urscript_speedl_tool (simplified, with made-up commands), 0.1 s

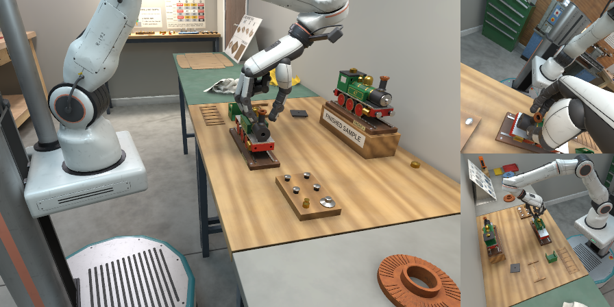R 88 276 710, 0 100 0, -100 0 -5, 28, tips 21 42 176, 34 92 178, 9 91 178, -14 58 87, -31 57 79. Base. Camera 1260, 0 48 88, 100 -1 0

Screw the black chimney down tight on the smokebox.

speedl(in_tool([0.000, 0.000, 0.000, 0.00, 0.00, 0.00]), a=5)
rq_move(201)
set_thumb([0.000, 0.000, 0.000])
set_index([0.000, 0.000, 0.000])
set_middle([0.000, 0.000, 0.000])
set_ring([0.001, -0.001, 0.016])
set_little([-0.005, -0.010, 0.004])
set_base([0.000, 0.000, 0.00])
